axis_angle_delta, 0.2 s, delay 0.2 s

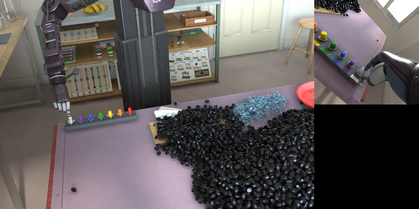R 202 -522 67, 0 0 -100, 97 -25 0, 9, tips 12 24 105, 13 55 106, 6 37 62, -9 34 56, -18 33 50. Base. Camera 1402 -781 733, -76 42 -49, 52 85 -7

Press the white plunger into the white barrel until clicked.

position: -0.1 0.1 -1.0; rotation: 0.70 0.56 0.45 0.1; gripper: 0.9; thumb: 0.0 0.0 0.0; index: 0.0 -0.1 0.0; middle: 0.0 0.0 -0.1; ring: 0.0 0.0 0.0; little: 0.0 0.0 0.0
base: 0.0 0.0 0.0
